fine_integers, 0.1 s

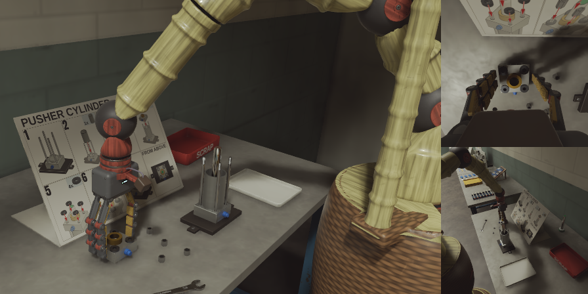R 390 520 33, 0 0 -100, 36 -93 0, 86. Base. Camera -470 909 641, 74 -56 -37, -58 -81 9
39049,52042,3275,-30850,-5828,-32,8643,0,0,0

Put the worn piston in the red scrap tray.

38996,52098,7868,-30854,-5818,-36,8641,13,-10,-3
